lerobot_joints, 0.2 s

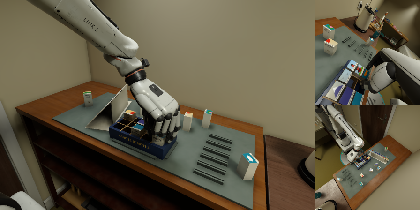R joints -7 1 121 -62 81 92, 494 -81 87, 0 1 -100, 0 -100 -1, 27, tips 21 33 177, 22 100 178, 9 62 96, -14 58 83, -31 57 75. Torso joints 412. Base. Camera 80 -277 436, 79 40 -46, 47 -88 5
{"j1.pos": -6.7, "j2.pos": 1.1, "j3.pos": 121.1, "j4.pos": -62.2, "j5.pos": 80.5, "j6.pos": 92.0, "grip.pos": 19, "thumb_x.pos": 21.0, "thumb_y.pos": 33.2, "thumb_z.pos": 176.8, "index_x.pos": 21.6, "index_y.pos": 99.8, "index_z.pos": 178.2, "middle_x.pos": 9.0, "middle_y.pos": 62.2, "middle_z.pos": 95.5, "ring_x.pos": -14.0, "ring_y.pos": 57.8, "ring_z.pos": 82.9, "little_x.pos": -31.1, "little_y.pos": 57.1, "little_z.pos": 74.9, "t1.pos": 412.2, "forward.pos": 0.0, "left.pos": 0.0, "turn_left.pos": 0.0}

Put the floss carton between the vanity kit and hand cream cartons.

{"j1.pos": -6.7, "j2.pos": 0.7, "j3.pos": 120.8, "j4.pos": -62.2, "j5.pos": 81.1, "j6.pos": 91.4, "grip.pos": 20, "thumb_x.pos": 21.2, "thumb_y.pos": 33.4, "thumb_z.pos": 176.8, "index_x.pos": 21.6, "index_y.pos": 100.2, "index_z.pos": 178.2, "middle_x.pos": 9.0, "middle_y.pos": 61.7, "middle_z.pos": 103.9, "ring_x.pos": -14.1, "ring_y.pos": 57.4, "ring_z.pos": 86.8, "little_x.pos": -29.7, "little_y.pos": 55.4, "little_z.pos": 80.9, "t1.pos": 412.3, "forward.pos": 0.0, "left.pos": -0.1, "turn_left.pos": 0.0}
